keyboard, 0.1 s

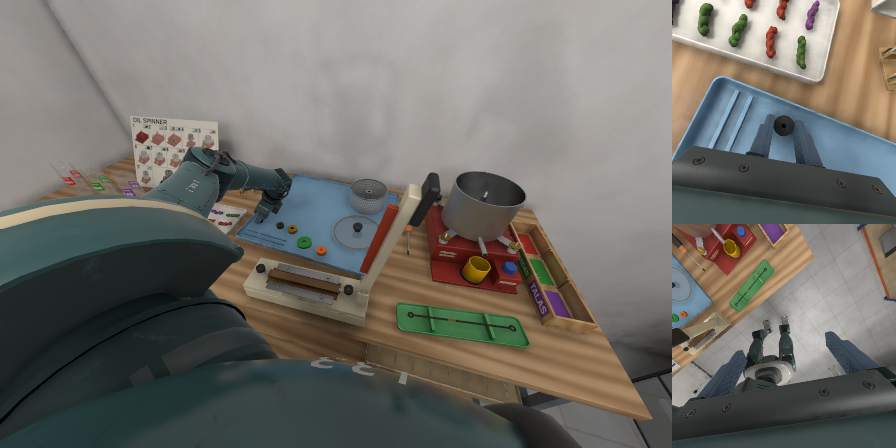R 365 35 58, 0 100 0, 77 0 -63, 110. L -287 558 637, -53 84 11, 19 0 98, 26. Base. Head 39 43. Camera 1422, 0 68 73, 100 0 0

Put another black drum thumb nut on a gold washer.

L> r2 s1 x26
